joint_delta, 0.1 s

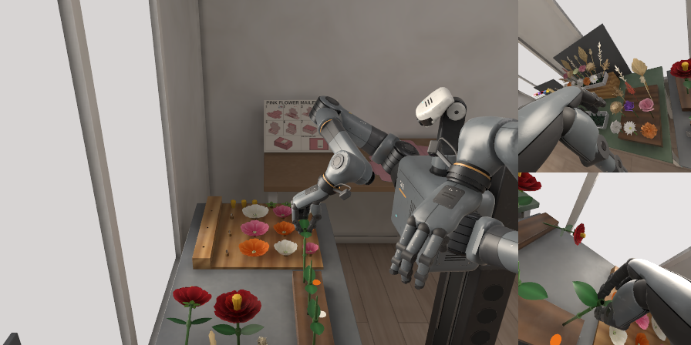R joints 109 55 -81 138 78 -90 115, 430 13 241, 0 0 -100, 99 -15 0, 1, tips 16 33 123, 24 57 125, 6 44 67, -13 42 60. L joints 106 135 -58 103 -84 107 -155, 299 478 472, 1 0 -100, -82 -58 -1, 96, tips 17 13 122, 29 -106 123, 6 -107 125, -18 -107 121. Torso joints 583. Base. Camera 594 1067 910, -3 -91 -42, -100 4 -1

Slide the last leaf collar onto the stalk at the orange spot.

R497496496501493501505499t501505499i499495498m500500500r500500500 B500500500
